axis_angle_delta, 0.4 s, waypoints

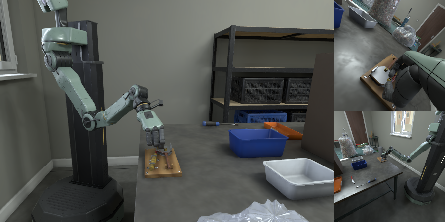R 318 668 30, 4 15 -99, 80 59 12, 5, tips 22 39 129, 24 73 130, 8 52 89, -13 48 79. Base. Camera 1058 904 361, -94 -26 -22, -26 96 1

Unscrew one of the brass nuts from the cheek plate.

position: -0.2 0.0 0.0; rotation: 0.03 0.13 -0.99 36.4; gripper: 0.5; thumb: 0.0 0.0 0.0; index: 0.0 0.0 0.0; middle: 0.0 0.0 0.0; ring: 0.0 0.0 0.0
base: 0.0 0.0 0.0
